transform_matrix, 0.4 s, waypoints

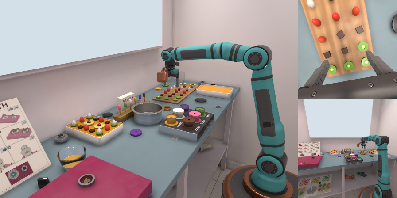R 766 65 112, 4 -17 -99, -96 -27 1, 90. Base. Camera -202 1181 524, 69 -64 -33, -68 -73 -2
matrix: 0.267 -0.963 0.041 0.766 -0.949 -0.270 -0.165 0.065 0.170 0.005 -0.985 0.112; gripper: 0.090
base: 0.000 0.000 0.000

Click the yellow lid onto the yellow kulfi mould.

matrix: 0.658 -0.741 0.137 0.923 -0.723 -0.672 -0.158 -0.009 0.209 0.005 -0.978 0.086
